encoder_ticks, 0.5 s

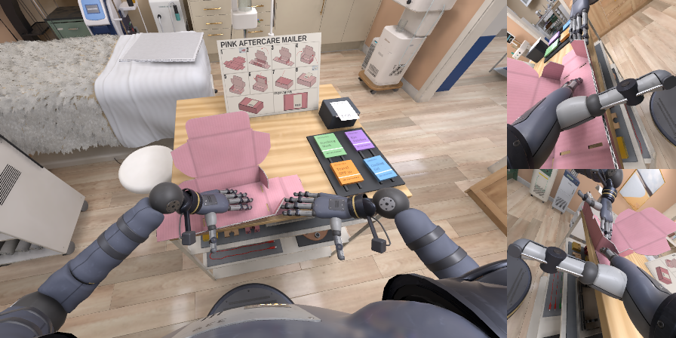R joints -23 44 2 121 79 -61 -57, 329 -224 876, 7 17 -98, 38 91 19, 96, tips 122 2 32, 27 143 97, 6 153 103, -17 145 98, -40 123 85. L joints 19 33 -46 116 48 -70 -21, 382 61 868, 0 4 -100, -30 95 4, 96, tips 122 -1 31, 28 -145 95, 5 -159 95, -19 -149 92, -39 -123 85. Torso joints 780. Base. Head -8 54. Camera 118 -9 1482, 58 -8 -81, -14 -99 0
1786,2543,2067,3429,2941,1351,1401,96,122,2,32,27,143,97,6,153,103,-17,145,98,-40,123,85,2259,2423,1527,3368,2596,1254,1812,96,122,-1,31,28,-145,95,5,-159,95,-19,-149,92,-39,-123,85,780,0,0,2048,1956,2663

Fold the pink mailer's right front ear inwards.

2002,2499,1909,3345,2907,1292,1425,96,122,1,31,27,143,97,2,155,100,-18,145,97,-39,123,85,2285,2397,1495,3336,2565,1192,1833,96,122,-1,31,25,-134,106,2,-148,108,-18,-146,96,-39,-123,85,779,0,0,2048,1956,2663
